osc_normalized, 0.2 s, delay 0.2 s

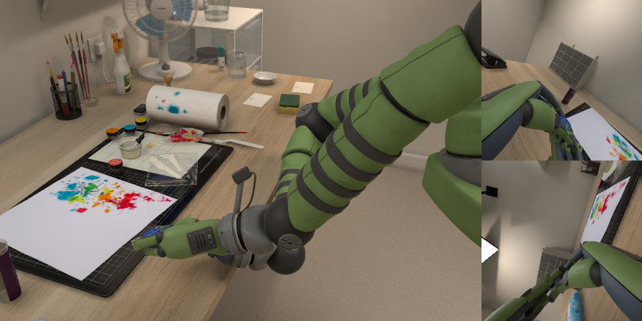R 675 -303 112, 89 32 33, 36 -93 -9, 13, tips 20 24 147, 12 67 146, 7 37 67. L 674 -317 125, 25 -83 -50, -97 -25 -7, 20, tips 16 -17 148, 15 -67 144, 6 -36 72. Camera 821 330 646, -37 -78 -50, -90 43 1

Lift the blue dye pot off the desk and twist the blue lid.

[-0.016, -0.008, -0.007, -0.022, 0.029, 0.010, 1.00, -0.001, -0.007, -0.001, -0.001, 0.007, 0.001, -0.001, -0.005, 0.006, -0.001, 0.002, 0.002, 0.000, 0.000, 0.000, 0.92, 0.008, -0.003, 0.002, 0.000, 0.000, 0.000, 0.000, 0.000, 0.000]
